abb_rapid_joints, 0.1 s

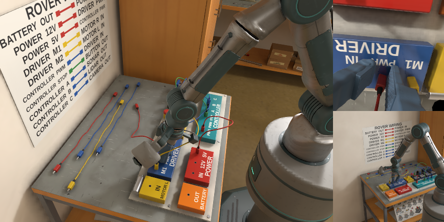R joints -21 29 119 -7 23 40, 505 173 50, 16 1 -99, 20 98 4, 20. Torso joints 53. Base. Camera 391 710 726, 16 -75 -65, -97 -25 5
MoveAbsJ [-21.4,29.3,118.9,-7.2,22.9,39.5], vmax, fine, tool0;
g_MoveTo 20.2;
Set_torso [52.8];
Set_base [0.0,0.0,0.0];

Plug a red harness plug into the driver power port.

MoveAbsJ [-22.3,27.7,119.7,-8.1,23.3,41.2], vmax, fine, tool0;
g_MoveTo 26.2;
Set_base [0.1,0.0,0.0];
